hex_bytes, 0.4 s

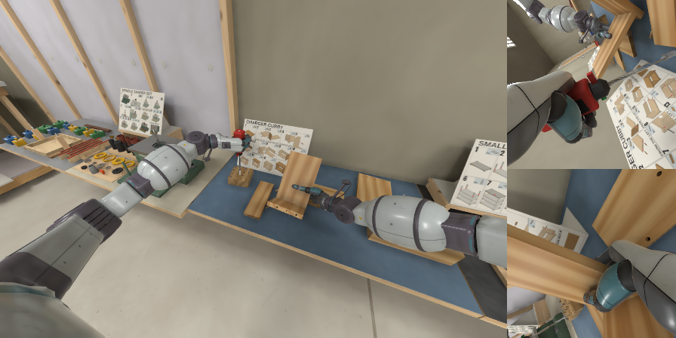R 210 584 596, -87 -2 49, 31 76 57, 12, tips 21 38 153, 36 68 154, 6 74 154. L -25 405 766, 60 7 80, -80 5 60, 0, tips 14 -51 143, 28 -40 132, 8 -41 98. Base. Head 22 38. Camera 1446, 0 62 79, 100 0 0

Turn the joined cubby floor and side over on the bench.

7036D07E6773947A47FFF8107FE8028007DC7EA800800800800800800800800800FFF800800800800800800800800800800800800800800
